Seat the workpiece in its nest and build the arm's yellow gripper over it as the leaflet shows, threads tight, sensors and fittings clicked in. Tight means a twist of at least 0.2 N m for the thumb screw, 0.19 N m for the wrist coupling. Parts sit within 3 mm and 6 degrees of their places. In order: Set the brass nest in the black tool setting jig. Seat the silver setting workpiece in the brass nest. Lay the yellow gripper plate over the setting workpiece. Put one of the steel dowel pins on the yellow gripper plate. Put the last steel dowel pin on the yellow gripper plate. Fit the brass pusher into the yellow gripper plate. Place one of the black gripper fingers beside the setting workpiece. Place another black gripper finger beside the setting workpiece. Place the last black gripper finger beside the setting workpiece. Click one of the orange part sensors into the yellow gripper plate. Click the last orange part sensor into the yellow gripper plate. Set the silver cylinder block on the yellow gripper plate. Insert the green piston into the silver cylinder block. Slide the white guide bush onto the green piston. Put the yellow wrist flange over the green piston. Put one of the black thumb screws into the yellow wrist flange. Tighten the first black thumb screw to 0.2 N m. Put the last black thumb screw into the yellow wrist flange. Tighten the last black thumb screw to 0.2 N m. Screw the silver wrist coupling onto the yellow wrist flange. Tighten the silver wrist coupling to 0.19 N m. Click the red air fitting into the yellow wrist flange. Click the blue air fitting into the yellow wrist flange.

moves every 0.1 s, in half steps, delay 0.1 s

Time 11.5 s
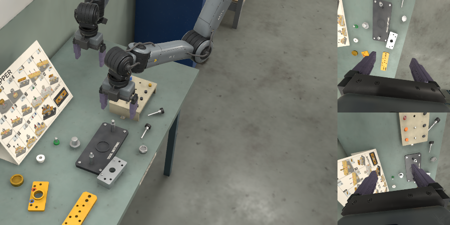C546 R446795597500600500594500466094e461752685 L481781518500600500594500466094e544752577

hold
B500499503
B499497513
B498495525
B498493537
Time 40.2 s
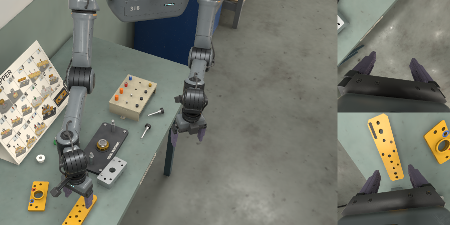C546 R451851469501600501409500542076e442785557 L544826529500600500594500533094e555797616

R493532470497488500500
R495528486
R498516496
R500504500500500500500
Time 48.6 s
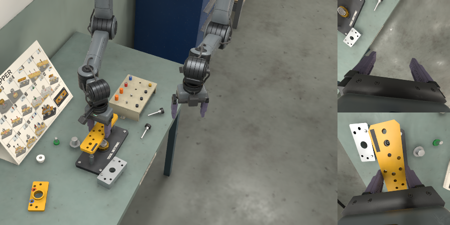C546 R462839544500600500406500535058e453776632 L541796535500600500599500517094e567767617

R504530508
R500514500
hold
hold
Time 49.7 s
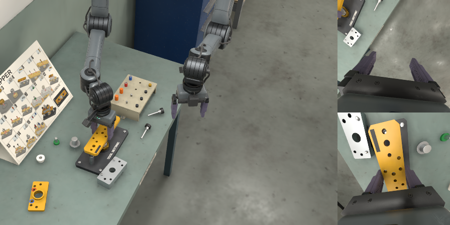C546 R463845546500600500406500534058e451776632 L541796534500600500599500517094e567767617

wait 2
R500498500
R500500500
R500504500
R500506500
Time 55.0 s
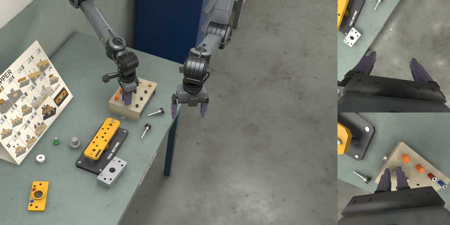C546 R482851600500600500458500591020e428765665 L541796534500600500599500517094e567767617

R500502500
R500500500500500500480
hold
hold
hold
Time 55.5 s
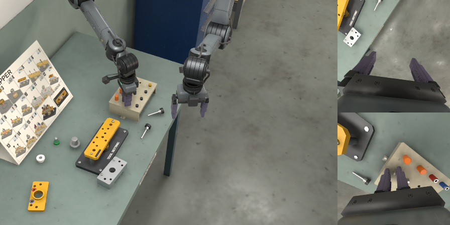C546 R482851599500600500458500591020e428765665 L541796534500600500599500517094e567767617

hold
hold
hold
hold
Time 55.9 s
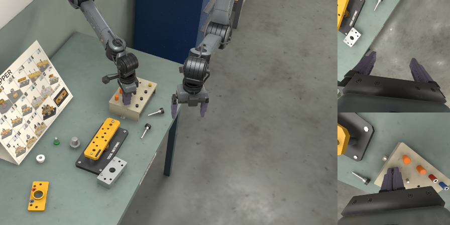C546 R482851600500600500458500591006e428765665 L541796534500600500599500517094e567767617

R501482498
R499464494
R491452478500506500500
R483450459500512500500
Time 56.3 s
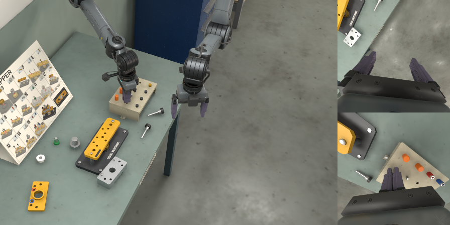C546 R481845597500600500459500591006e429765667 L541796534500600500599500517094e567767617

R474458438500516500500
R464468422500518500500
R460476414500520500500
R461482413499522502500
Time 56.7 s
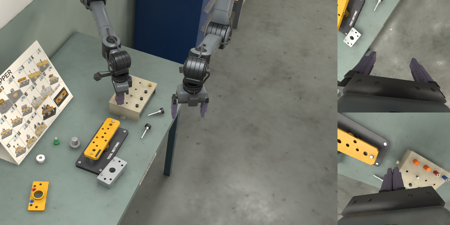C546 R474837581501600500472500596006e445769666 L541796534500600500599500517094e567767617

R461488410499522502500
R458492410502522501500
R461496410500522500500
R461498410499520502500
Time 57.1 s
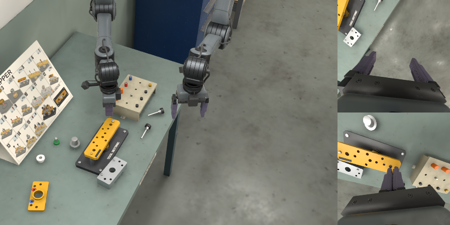C546 R465835561501600500489500599006e454774651 L541796534500600500599500517094e567767617

R459504411499520502500
R460510414499522502500
R467518427500520500500
R474524445500514500500
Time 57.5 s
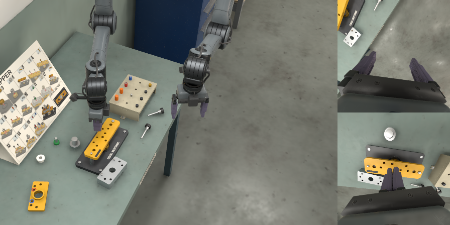C546 R457838543500600500505500600006e455776633 L541796534500600500599500517094e567767617

R486528469499508502500
R496526489
R500516500
hold
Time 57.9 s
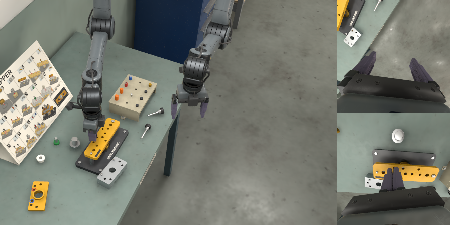C546 R455843539500600500509500600006e454776628 L541796534500600500599500517094e567767617

hold
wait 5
R500502503
R500504503
R502506501501500498500
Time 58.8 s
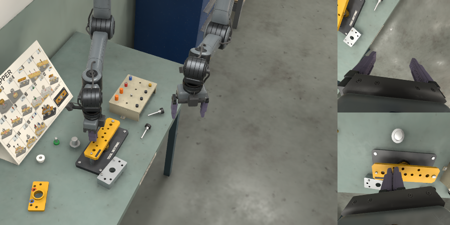C546 R455843539500600500509500600006e454776629 L541796534500600500599500517094e567767617

R500508500
R500508500
R500508500
R500508500
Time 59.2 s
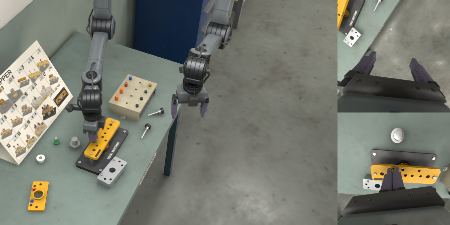C546 R455844539500600501508499600006e455776628 L541796534500600500599500517094e567767617

R500512500
R502514501
R503512500
R503508500
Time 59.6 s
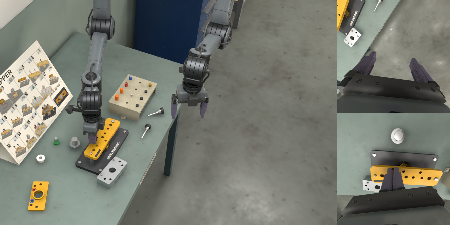C546 R455847539500600501509499600006e454776628 L541796534500600500599500517094e567767617

hold
hold
R500500500
hold
hold
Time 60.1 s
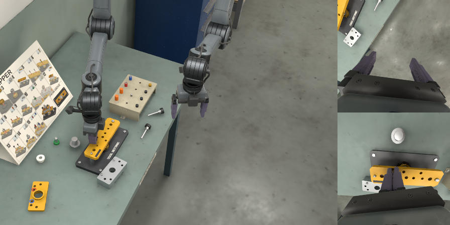C546 R455847539500600501508499600006e454776628 L541796534500600500599500517094e567767617

hold
R503500500500500500515
R503500500500500500507
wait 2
R500500500
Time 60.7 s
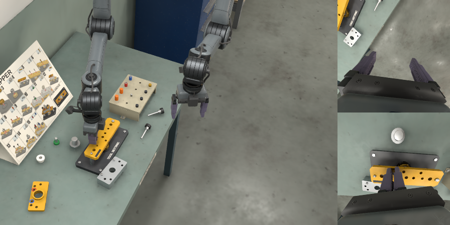C546 R455847539500600501508499600021e454776628 L541796534500600500599500517094e567767617

hold
hold
hold
R502492501500500500507
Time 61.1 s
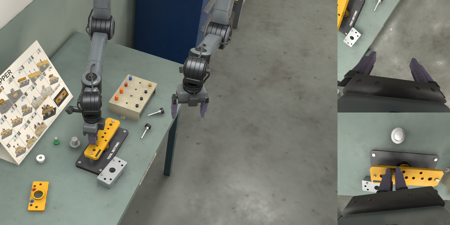C546 R455847539500600501508499600013e454776628 L541796534500600500599500517094e567767617

R504474505
R510462520
R522460550
R535466577
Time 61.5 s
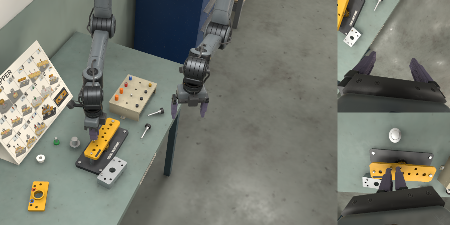C546 R458839544500600500508500600020e455776634 L541796534500600500599500517094e567767617

R538476592
R540484593500500500500
R541490594
R541494594
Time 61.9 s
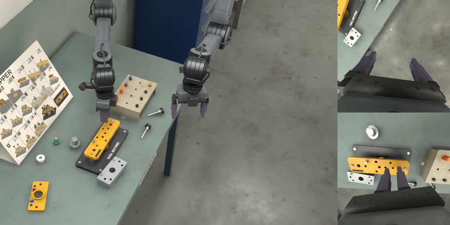C546 R467835565500600500508500600020e452773654 L541796534500600500599500517094e567767617

R541496594
R541498594
R541502594
R541506594
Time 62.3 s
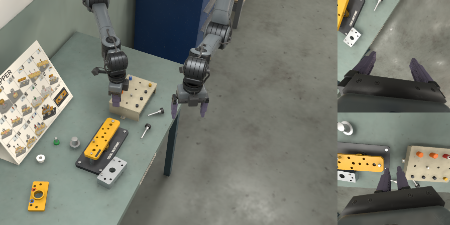C546 R476835586500600500509500600020e440767668 L541796534500600500599500517094e567767617

R541510591
R539514587
R534518574
R526520558
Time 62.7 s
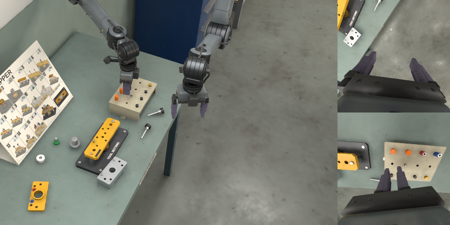C546 R484838606500600500508500600020e421762667 L541796534500600500599500517094e567767617

R518522536
R510520520
R504510508
hold
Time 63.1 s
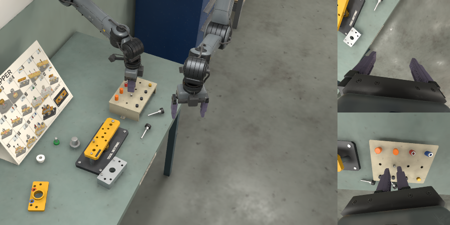C546 R486842611500600500509500600020e417761663 L541796534500600500599500517094e567767617

R500500500
hold
R500506500
R500520500
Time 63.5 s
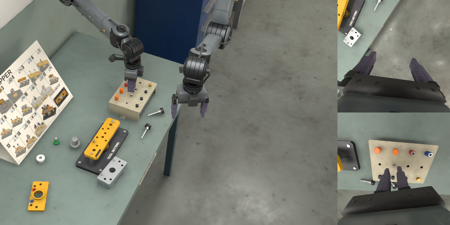C546 R486842611500600500508500600020e417761664 L541796534500600500599500517094e567767617

R500532500
R501536498e516506502
R500534500e516506502
R500526500e510506500
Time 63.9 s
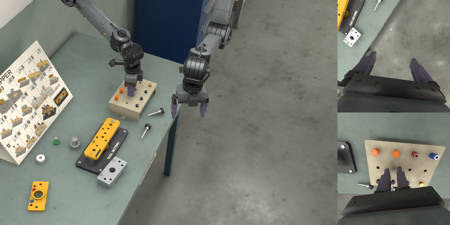C546 R486849611500600500508500600020e420762664 L541796534500600500599500517094e567767617

R500514500e504504498
R500506500e501500498
hold
hold
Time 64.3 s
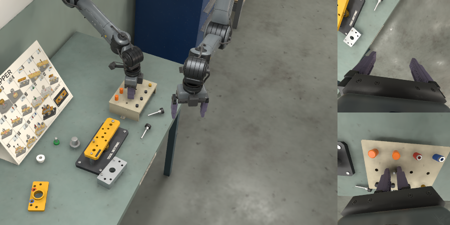C546 R486852611500600500508500600020e421763664 L541796534500600500599500517094e567767617

R500500500500500500480
hold
hold
hold
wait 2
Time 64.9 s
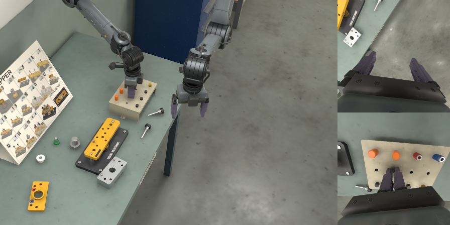C546 R486852611500600500509500600007e421763664 L541796534500600500599500517094e567767617

hold
hold
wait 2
R498480499
R496460495
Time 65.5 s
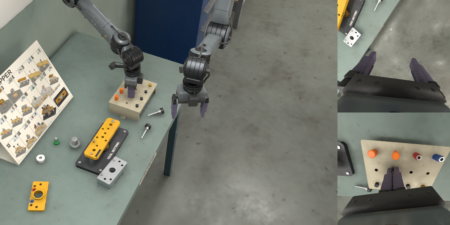C546 R486850611500600500509500600006e421762664 L541796534500600500599500517094e567767617

R490452477
R481450453
R472458431
R462468418
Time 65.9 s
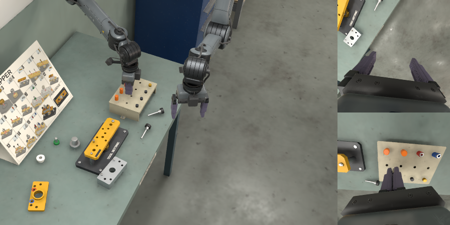C546 R482840601500600500508500600006e427763669 L541796534500600500599500517094e567767617

R458478410
R457484407
R456490406
R456496406
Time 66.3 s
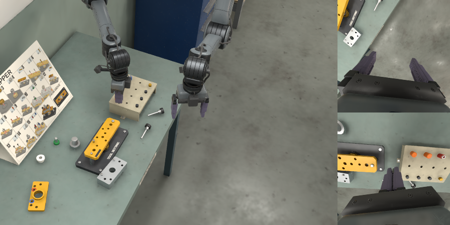C546 R473836581501600501508499600006e446769667 L541796534500600500599500517094e567767617

R457502407
R459506411
R464514422
R472522438
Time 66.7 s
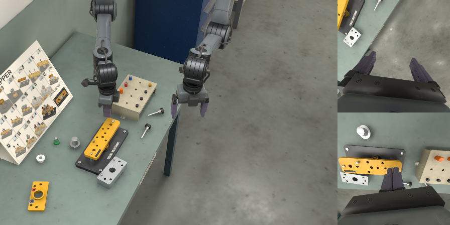C546 R464837562500600501508499600006e454774651 L541796534500600500599500517094e567767617

R484528465
R492528487
R500518497
hold
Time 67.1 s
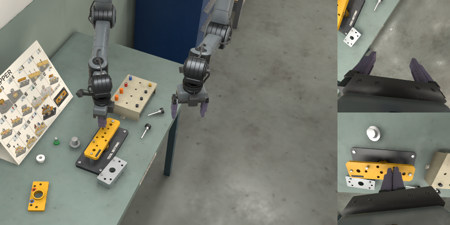C546 R462843557500600500509500600006e454775646 L541796534500600500599500517094e567767617

hold
hold
R499500502
R499502502
R499504502
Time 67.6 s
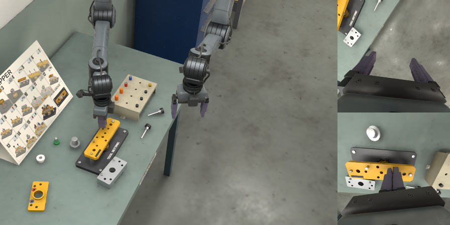C546 R462843557500600500509500600006e453775646 L541796534500600500599500517094e567767617

R499506502499500502500
R500508500
R500508500
R500508500
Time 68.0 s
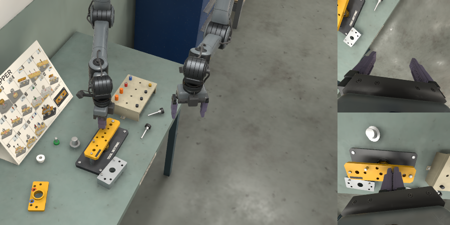C546 R462845557499600500509500600006e452775646 L541796534500600500599500517094e567767617

R500508500
R500510500
R500512500
R500510500
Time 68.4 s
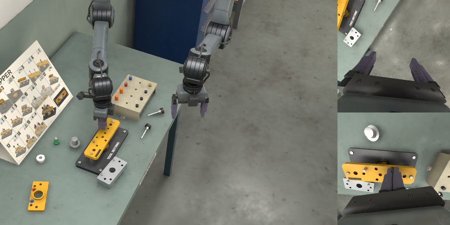C546 R462847557500600500509500600006e452775646 L541796534500600500599500517094e567767617

R500504500
hold
hold
R500502500500500500514
R500502500500500500507
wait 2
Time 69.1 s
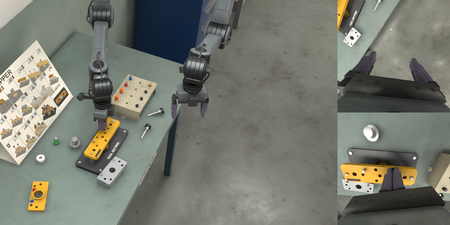C546 R462847557500600500509500600011e452775645 L541796534500600500599500517094e567767617

hold
hold
hold
hold
R500488503
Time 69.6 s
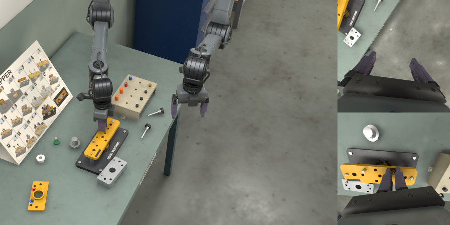C546 R462847557500600500509500600013e452775645 L541796534500600500599500517094e567767617

R504466508
R518456529
R538460559
R551470582501500498512
